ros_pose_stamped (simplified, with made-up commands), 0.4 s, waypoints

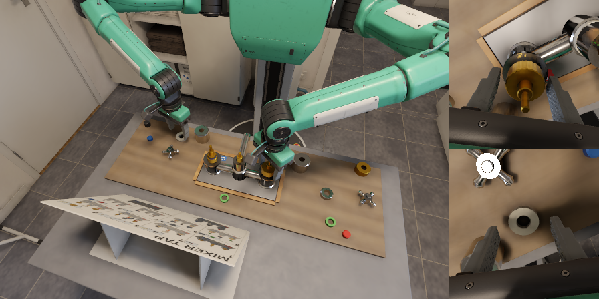R 486 -256 53, 0 0 -100, -33 -94 0, 62. L 583 88 96, 0 0 -100, -62 -78 0, 56. Base. Camera 993 107 730, -56 -21 -80, -30 95 -4
right_pose: {position: {x: 0.4861, y: -0.2563, z: 0.0525}, orientation: {x: 0.986, y: -0.169, z: 0.002, w: 0.002}}
right_gripper: {position: 0.0617}
left_pose: {position: {x: 0.5834, y: 0.0885, z: 0.0958}, orientation: {x: 0.944, y: -0.329, z: -0.002, w: 0.001}}
left_gripper: {position: 0.0560}
base: {forward: 0.0000, left: 0.0000, turn_left: 0.000}

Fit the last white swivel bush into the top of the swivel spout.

right_pose: {position: {x: 0.4862, y: -0.2563, z: 0.0526}, orientation: {x: 0.986, y: -0.169, z: 0.002, w: 0.002}}
left_pose: {position: {x: 0.5833, y: 0.0887, z: 0.0960}, orientation: {x: 0.991, y: 0.131, z: -0.003, w: 0.002}}
